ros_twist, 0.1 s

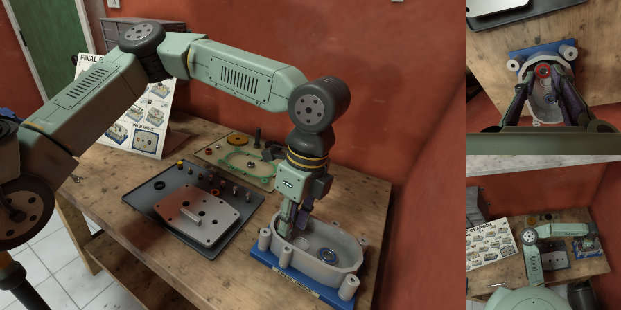R 671 -144 72, 0 0 -100, 96 27 0, 30. Base. Camera 410 -372 432, 40 74 -54, 89 -46 4

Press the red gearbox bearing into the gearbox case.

twist: {linear: {x: -0.001, y: -0.001, z: -0.049}, angular: {x: 0.00, y: 0.00, z: 0.00}}
gripper: {position: 0.021}
cmd_vel: {linear: {x: 0.000, y: 0.000}, angular: {z: 0.00}}
